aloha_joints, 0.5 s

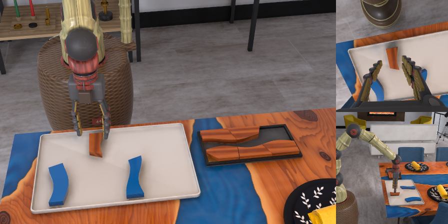R joints 10 3 30 99 0 48 12, 529 -85 857, 0 0 -100, 37 93 0, 64. Torso joints 60. Base. Camera 1505 -245 1678, -73 30 -62, 37 93 1
[0.172, 0.049, 0.520, 1.731, 0.002, 0.840, 0.204, 0.49, 0.060, 0.000, 0.000, 0.000]

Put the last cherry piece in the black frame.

[0.168, 0.080, 0.549, 1.732, 0.001, 0.779, 0.209, 0.40, 0.060, 0.000, 0.000, 0.000]
